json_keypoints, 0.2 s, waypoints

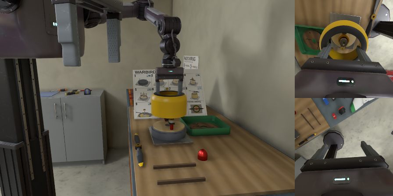R 420 -292 370, 0 0 -100, 0 -100 0, 110. L 421 269 196, 0 1 -100, -91 -42 0, 82. Base. Camera 592 -578 374, -29 93 -21, 95 30 -1
{"right": {"points": [420.3, -292.0, 490.1, 420.1, -227.0, 370.2, 420.2, -357.0, 370.1]}, "left": {"points": [421.9, 268.3, 316.3, 375.1, 247.5, 196.3, 467.9, 290.6, 196.2]}, "base": [0.0, 0.0, 0.000]}

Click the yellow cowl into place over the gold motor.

{"right": {"points": [420.4, -292.0, 489.9, 420.2, -226.9, 369.9, 420.3, -356.9, 369.8]}, "left": {"points": [421.2, 269.0, 311.3, 368.2, 245.1, 191.3, 473.6, 294.1, 191.3]}, "base": [-0.1, 0.0, 0.000]}
